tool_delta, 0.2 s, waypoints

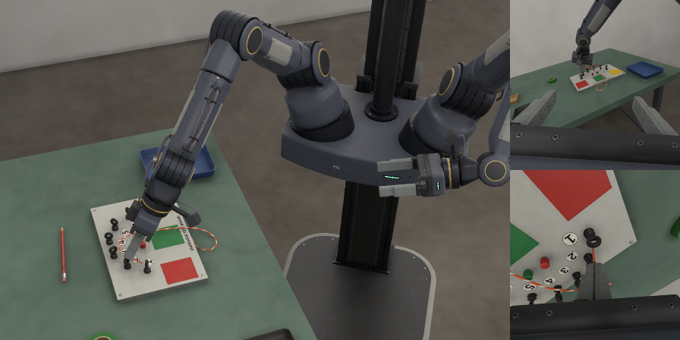R -246 1327 1292, -44 87 -24, -10 -31 -95, 0. L 291 1159 1353, -98 18 6, 10 25 96, 110. Camera 2233, 1 64 76, 100 -2 0

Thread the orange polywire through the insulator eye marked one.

R500500500500500500499 L500500500
